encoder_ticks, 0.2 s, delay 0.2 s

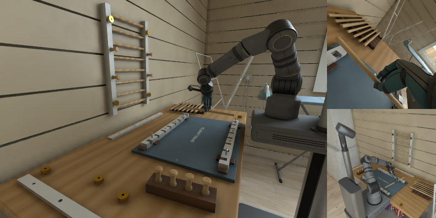R joints -76 44 -66 114 6 60 105, 406 30 85, 0 1 -100, -12 -99 -1, 7, tips 13 30 104, 18 50 106, 4 50 105. Torso joints 575. Base. Camera 211 923 309, 45 -86 -24, -88 -47 0
1185,2546,1297,3341,2120,2727,3248,7,13,30,104,18,50,106,4,50,105,575,0,0,2048

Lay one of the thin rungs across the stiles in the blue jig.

1120,2572,1343,3355,2128,2695,3278,0,14,43,100,17,44,104,4,44,103,575,0,0,2048
